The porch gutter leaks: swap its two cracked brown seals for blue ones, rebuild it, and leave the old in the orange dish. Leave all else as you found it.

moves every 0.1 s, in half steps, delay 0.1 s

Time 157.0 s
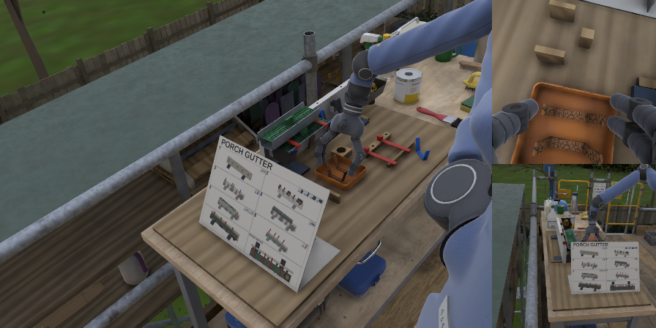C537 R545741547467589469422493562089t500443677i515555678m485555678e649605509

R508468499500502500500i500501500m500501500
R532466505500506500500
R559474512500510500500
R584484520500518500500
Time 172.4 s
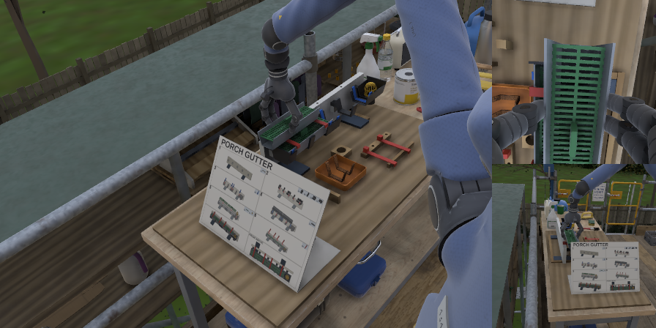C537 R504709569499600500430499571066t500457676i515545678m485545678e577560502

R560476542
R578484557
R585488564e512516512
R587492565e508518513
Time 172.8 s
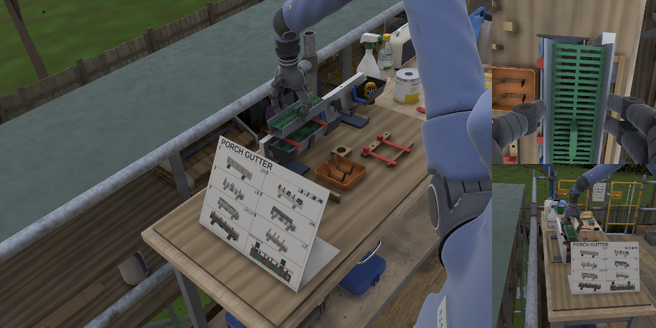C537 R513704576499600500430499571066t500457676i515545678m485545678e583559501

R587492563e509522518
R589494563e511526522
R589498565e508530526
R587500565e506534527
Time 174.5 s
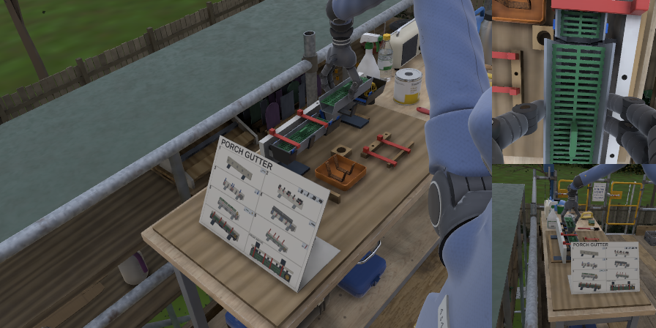C537 R560710613499600501430499571066t500457676i515545678m485545678e593571509

hold
hold
R501508496502502498500
R499522496
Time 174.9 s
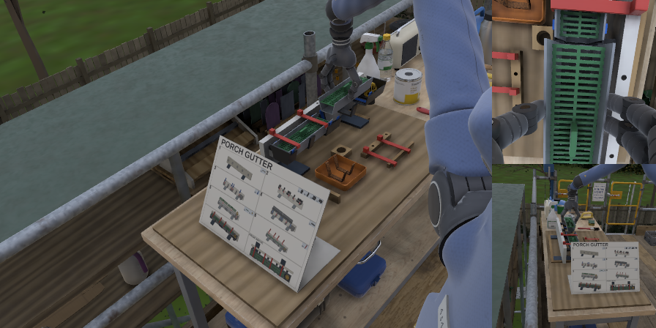C537 R560710613499600501430499571066t500457676i515545678m485545678e593571509

R499536496502500498500
R501540496e490538525
R503540496e490538525
R502534498e492540525
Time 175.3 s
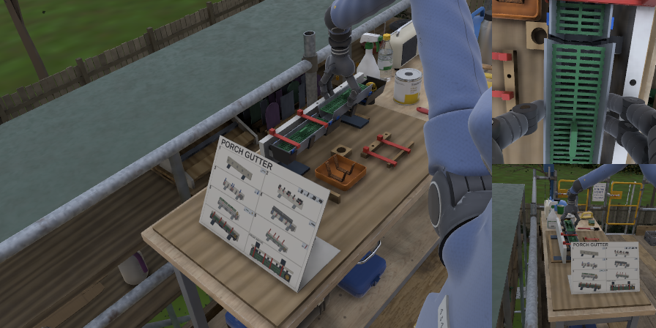C537 R559719613500600502430499571066t500457676i515545678m485545678e592574512

R502526498e495536521
R503516496t500529493i500475495m500475495e493530517
R503506496t500510498i500491499m500491499e492524515
Rt500499500i500501500m500501500e492522515
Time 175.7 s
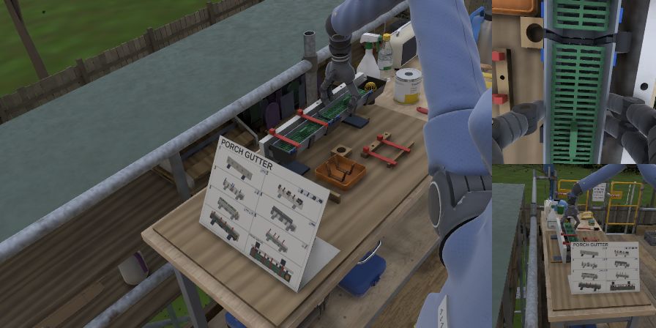C537 R559724613500600502430499571066t500456676i515545678m485545678e593578514

Rt500498500i500502500m500502500
Rt500497500i500503500m500503500
Rt500497500i500504500m500504500
Rt500494500i500506500m500506500
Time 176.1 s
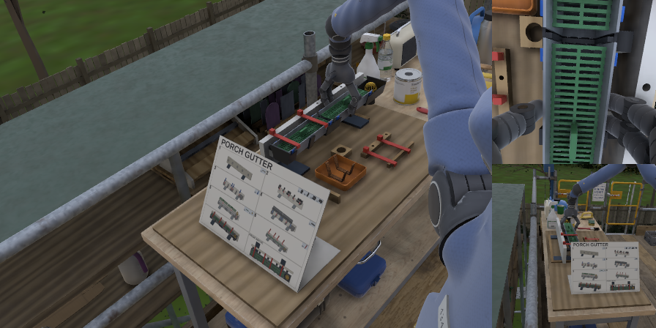C537 R560725613500600502430499571071t500454676i515547678m485547678e593578514

Ri500507501m500506500
Ri500507501m500506500
hold
Rt500499501i500507500m500505500
Rm500505500
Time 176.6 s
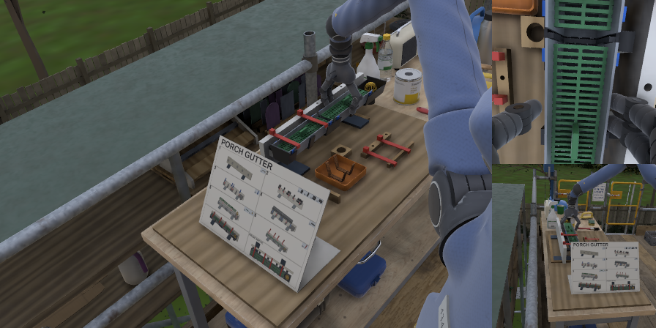C537 R560725613500600502430499571081t500447676i515550679m485551678e593578514

R498494500
R498492500i500507499
Rm500505500
Ri500507499m500505499
hold
Ri500507500
R500486500m500505500
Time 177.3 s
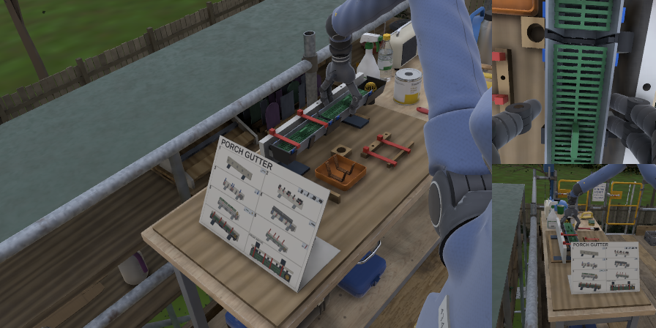C537 R560724613500600502430499571082t500447677i515552678m485552678e593578514

R500474500t500504500i500499501m500498501
R500462498t500512499i500489500m500488500
R505456495500498500500t500512500i500488500m500488500
R521462485500492500500t500512500i500488500m500488500
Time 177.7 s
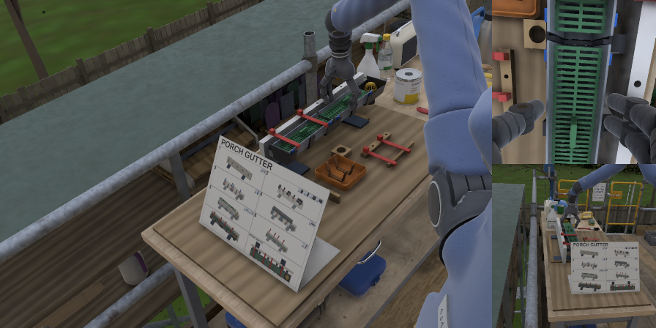C537 R559719613500600502430499571071t500454677i515548678m485547678e593576513

R537476473500488500500t500512500i500488500m500488500e506486489
R548484467500482502500t500512500i500488500m500488500e510484487
R555488462498474502500t500512500i500488500m500488500e514486488
R557492461498472500500t500505500i500487500m500488500
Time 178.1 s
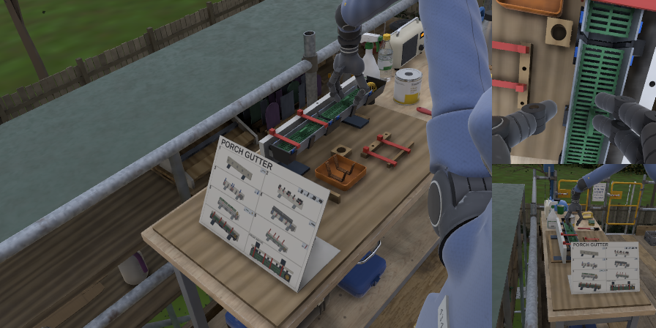C537 R566715609500600502424498565046t500467677i515536678m485535678e596569507

R557496461500472500500t500505500i500489500m500490500
R559500461500472500500t500504500i500494500m500495500
R559506461498472500500t500504499i500497499m500498499
R554516464498472500500t500514495i500490496m500490497
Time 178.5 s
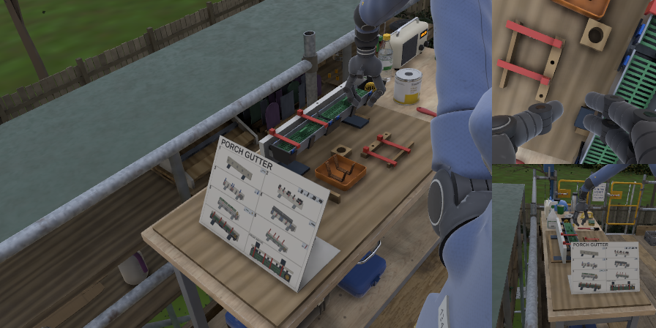C537 R580715600499600502411499545025t500476677i515523678m485523678e601562502

R548528467500472500500t500501500i500499500m500499500
R541542470500472498500e491520517
R534550477498472498500e486528526
R527556482498472500500t500497501e487538532
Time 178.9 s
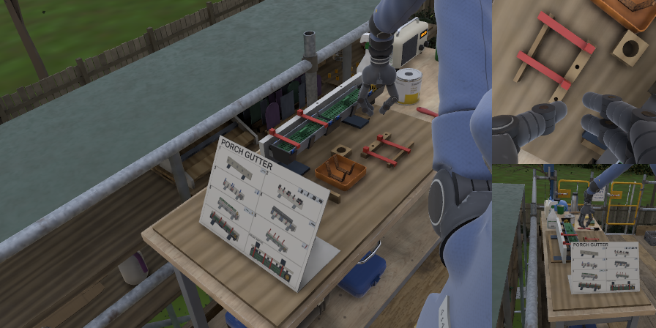C537 R588721594499600501404499527018t500480676i515520677m485520677e603561501

R520560487500474500500
R514560490500476500500
R508558491500480500500
R505544497502486500500
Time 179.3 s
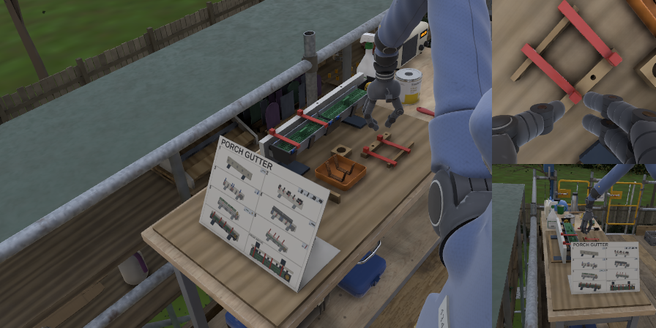C537 R593736591500600500400500506022t500477677i515521678m485522678e601567506

R503530496
R500512498500498500500
hold
hold
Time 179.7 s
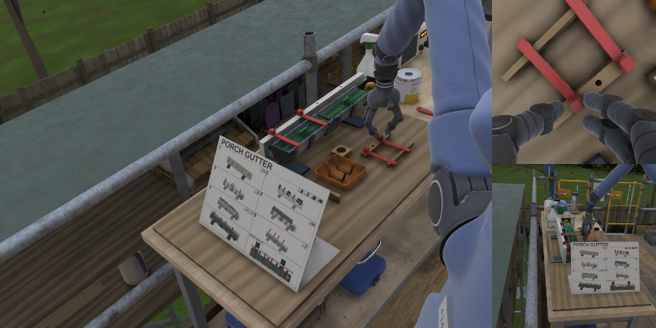C537 R593742591500600500400500501022t500477677i515521678m485522678e600572509

hold
R504508499
R506518499502498500500
R504520499
R502514498t500504500i500496500m500497500
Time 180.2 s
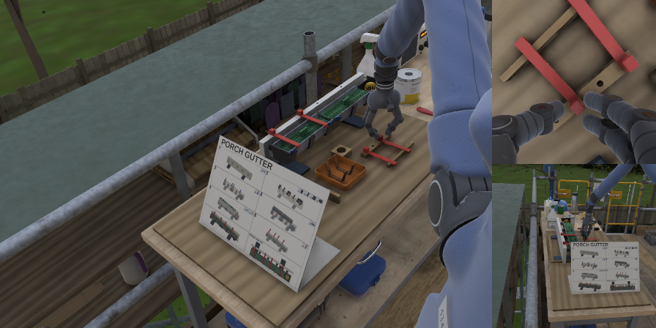C537 R593743591500600500400500501022t500477677i515521678m485522678e600573510

R500508498t500505500i500495500m500496500
R501504496t500505500i500495500m500496500
Rt500505500i500495500m500496500
Rt500505500i500495500m500496500
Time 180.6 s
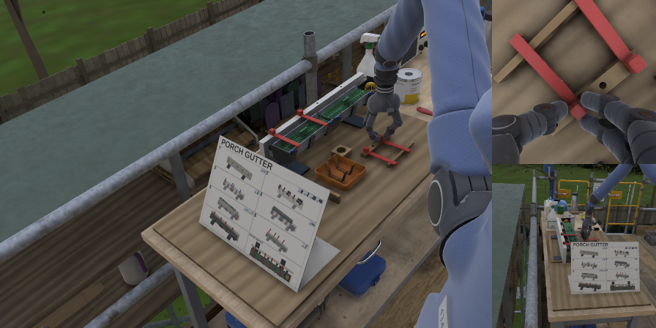C537 R593747591500600501400500500014t500482677i515517678m485519678e600575511

Rt500499500i500495500m500501500
Rt500501499i500499499m500499499
Rt500512495i500492496m500491497
Rt500522490i500485493m500484494
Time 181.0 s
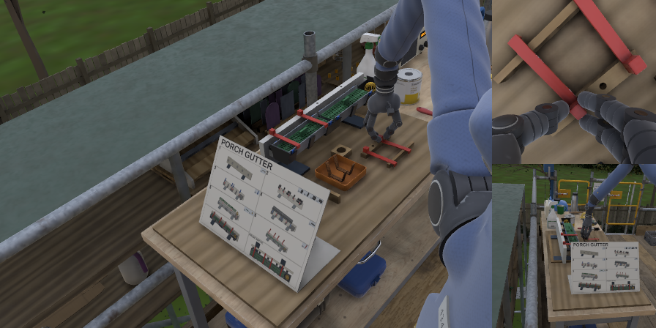C537 R593747591500600501400500500011t500482677i515514679m485518678e600575511

hold
Rm500485494
R502494498t500519491i500485494m500484494
R502480498
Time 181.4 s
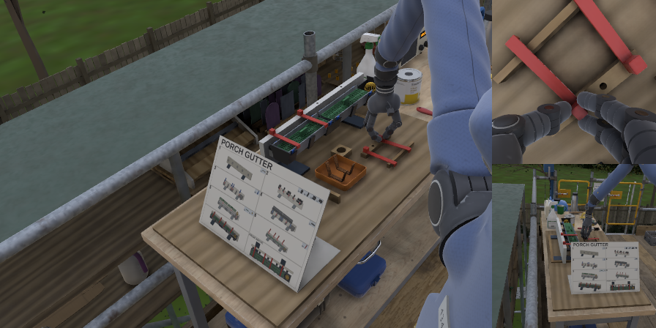C537 R593747591500600501400500501006t500486676i515513678m485516677e600575511

R500462498t500520490i500484493m500483493e492494499
R500438500t500521490e492480489
R499418504i500483493e495472481
R494402515498500502500m500482492e493470479
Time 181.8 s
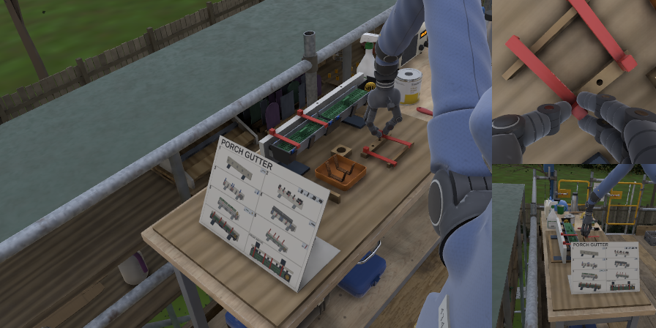C537 R593740591500600501400500500006t500486676i515513678m485516677e600570508

R487398528t500522489i500482492e490478484
R481406545498500502500t500525487i500480491m500479491e486494498
R474420561e480512513
R465440577500500502500e473534530
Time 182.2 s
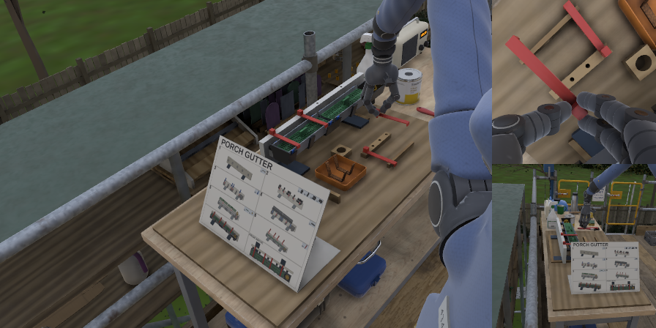C537 R590719598499600500400499500006t500486676i515513677m485516677e598562502

R460460587500500502500
R457476592500500502500
R456488596
R456496596500500502500
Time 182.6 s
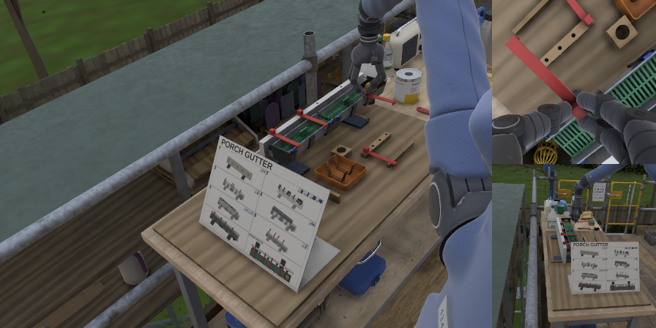C537 R581710616498600499400498500006t500486676i515512677m485516677e592569508

R456498594
R457500590502500502500
R462502583
R475508557
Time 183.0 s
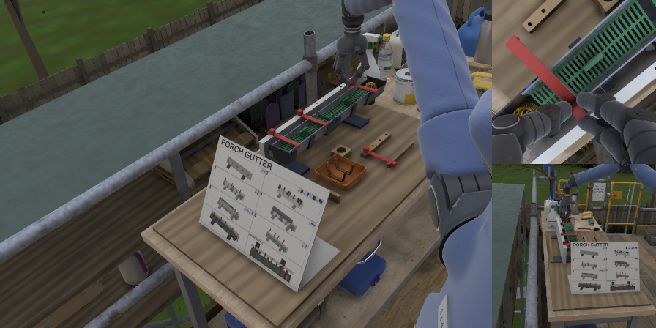C537 R571710638497600498400497500006t500486676i515512677m485516677e584587519

R487512530
R496504510
R500498500
hold
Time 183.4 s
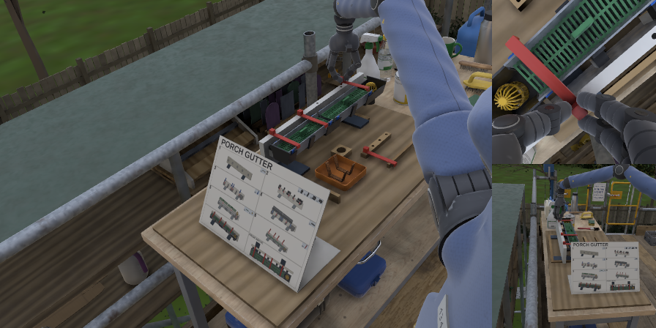C537 R568713647497600498400497500006t500486676i515512677m485516677e580598524

hold
hold
hold
R503500496500506500500
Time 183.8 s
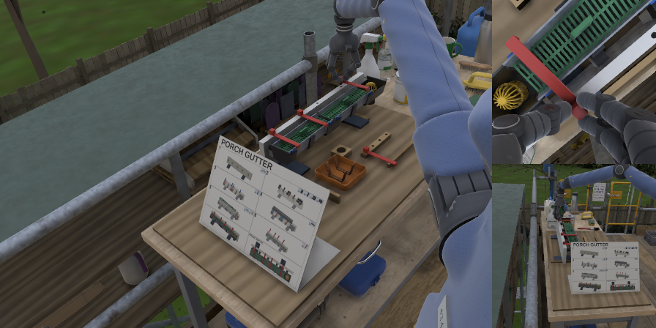C537 R567712647497600499400497500006t500486676i515512677m485516677e580598524

R503504494500510500500
R501506496500508500500
R501508496
R501510496
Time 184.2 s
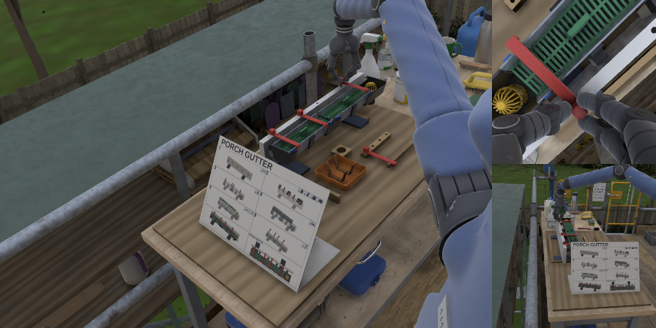C537 R568714647497600499400497505006t500486676i515512677m485516677e580599525

R501510496
R501506496
hold
hold
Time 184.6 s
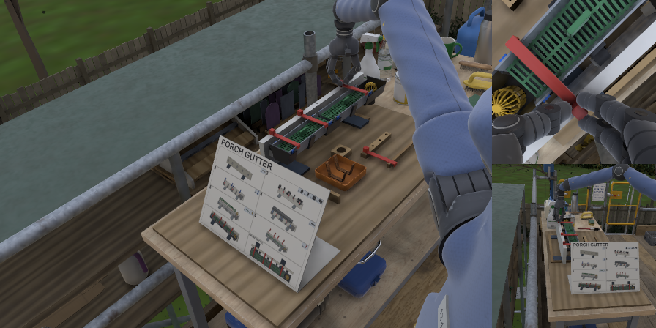C537 R568717647497600498400497506006t500486676i515512677m485516677e580600525

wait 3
R501494494
hold
hold
Rm500478490
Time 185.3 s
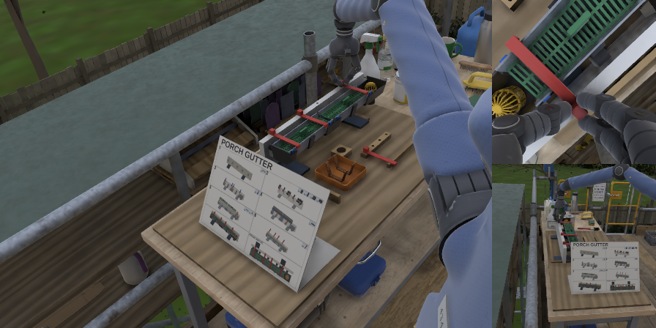C537 R568716647497600499400497506006t500486676i515512677m485516677e581600525

hold
R501498496
R501508496
R501520496
R501526496
R501526496
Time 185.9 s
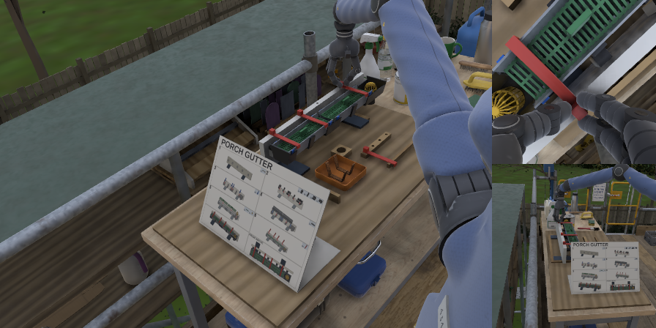C537 R568718647497600499400497506005t500486676i515512677m485516677e581601525

R501528496t500526486i500480491m500480492
hold
R501516496
R501506496
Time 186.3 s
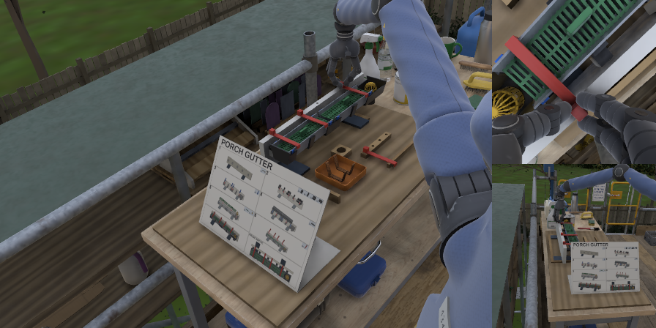C537 R568719647497600499400497506005t500486675i515512677m485515677e581603526

R501500496
R501494496
R501492496
hold
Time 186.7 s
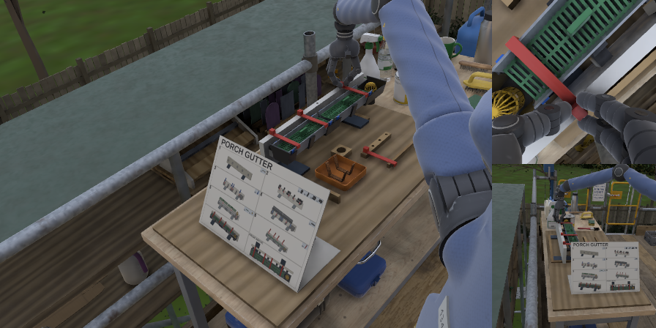C537 R568718647497600499400497506005t500486675i515512677m485516677e581602526

hold
Rt500513494i500490496m500489496
R499496496t500500499i500499500m500499500
Rt500499500i500501500m500501500
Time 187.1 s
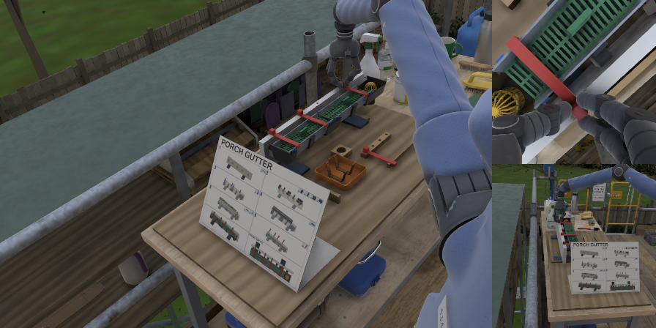C537 R568718647497600499400497506006t500486675i515512677m485516677e581601525

R501496496t500498500i500503500m500503500
Rt500498500i500504500m500504500
Rt500497500i500504500m500504500
Ri500503500
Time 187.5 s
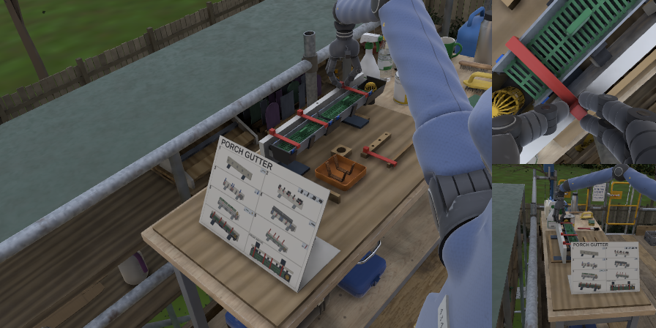C537 R568718647497600499400497506012t500482676i515515678m485519677e581601525

Rt500498500i500504500m500501500
R501492496t500498500i500504500
R501478496t500498500
R501464492t500498501
R503462480
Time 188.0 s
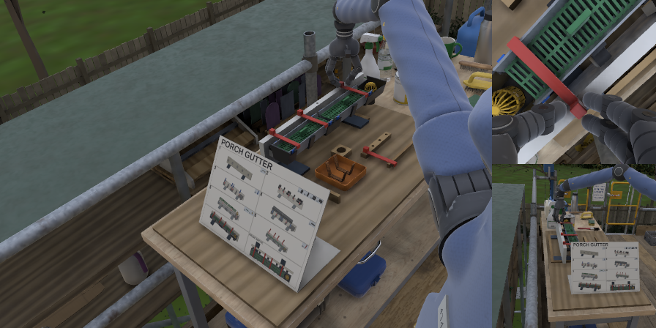C537 R568717647497600498400497506019t500479676i515520678m485521677e581600525

R506470464m500501501
R510480437t500499500e508450477
R513490407500498498500e516430466
R516490391e522428461
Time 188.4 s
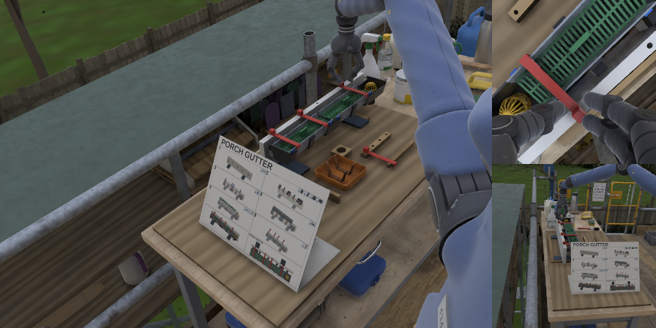C537 R568711639497600499400497506022t500477677i515521678m485522678e583589520

R516494389500498500500e524436461
R518496389
R516498389498498498500
R516504391498498498500
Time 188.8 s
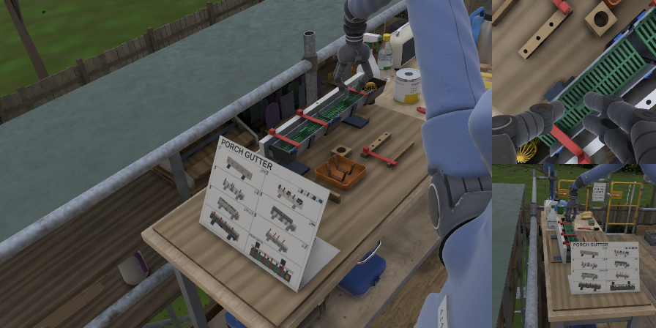C537 R571710616497600500400497504022t500477676i515521678m485522678e590569508

R516510391
R517524393498498500500e512474478
R516538399498498498500
R512558411498498498500
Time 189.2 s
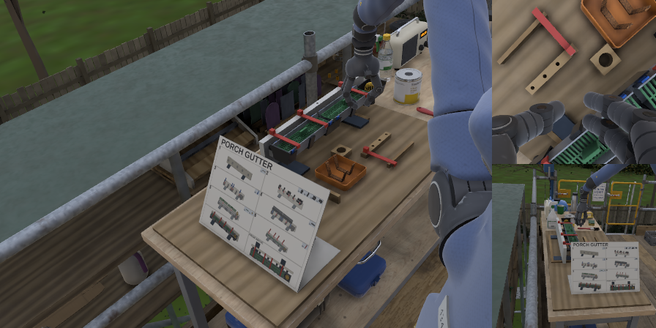C537 R575713593498600501400498503022t500477676i515521678m485522678e595557498

R510572427500498500500
R509588447500498500500
R507592467e494556550
R503576482e488556547
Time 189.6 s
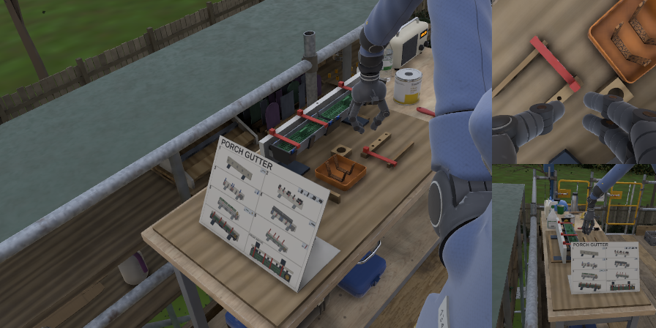C537 R577729577499600501400499502022t500477676i515521678m485522678e597558499

R501552492e494546538
R501524494e498532524
R503504496e497520516
Re498516512
